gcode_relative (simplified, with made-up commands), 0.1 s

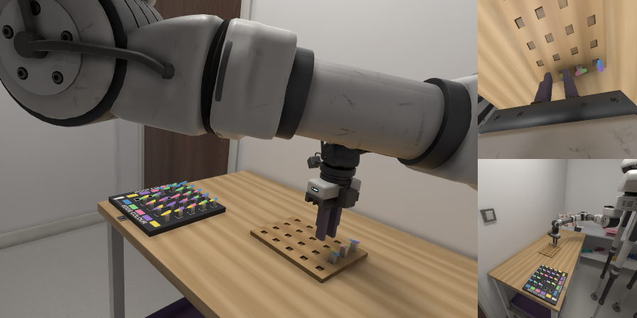R 703 31 72, 0 0 -100, 99 -14 0, 22. Base. Camera 163 -272 382, 64 72 -27, 76 -64 9

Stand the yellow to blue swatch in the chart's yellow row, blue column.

G91 G1 X0.2 Y-5.3 Z-2.8 A-0.1 B0.1 C1.9 S21.7
